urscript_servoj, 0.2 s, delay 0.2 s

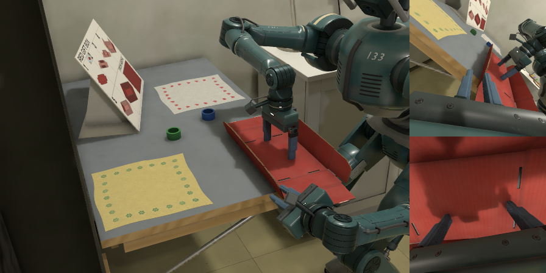R joints 103 18 -99 107 -80 82 -92, 378 -12 795, 1 0 -100, 0 -100 0, 110. L joints 43 34 -15 65 117 -96 -48, 532 216 826, -2 -98 -17, -89 -6 45, 21. Torso joints 202. Base. Camera 1049 950 1488, -36 -79 -49, -89 45 -7
servoj([1.7971, 0.3197, -1.7253, 1.8751, -1.3970, 1.4304, -1.6102]) # right
rq_move(1) # right
servoj([0.7572, 0.5897, -0.2589, 1.1411, 2.0419, -1.6711, -0.8452]) # left
rq_move(206) # left
set_torso([0.202])
set_base([0.000, 0.000, 0.0000])

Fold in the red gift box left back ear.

servoj([1.7858, 0.3129, -1.7397, 1.8742, -1.4054, 1.4261, -1.6094]) # right
rq_move(0) # right
servoj([0.8008, 0.6434, -0.3325, 1.2318, 1.9373, -1.5963, -0.5674]) # left
rq_move(215) # left
